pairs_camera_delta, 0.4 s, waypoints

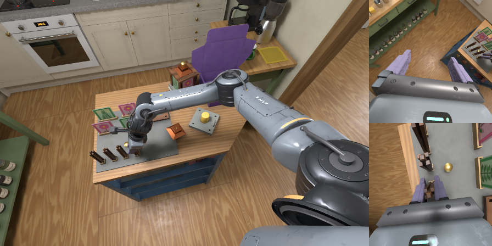R -243 116 763, -41 55 73, -24 -83 50, 22. L -453 362 151, -50 5 87, 65 -64 41, 94. Base. Head -54 59. Camera 804, 0 -52 -86

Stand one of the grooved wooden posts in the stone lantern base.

R: position x=+3 y=-13 z=-18 rotation rx=+0.0 ry=+0.1 rz=+0.2 grip=-12 | L: position x=+0 y=+0 z=+0 | base forward=+0 left=+0 turn_left=+0.0
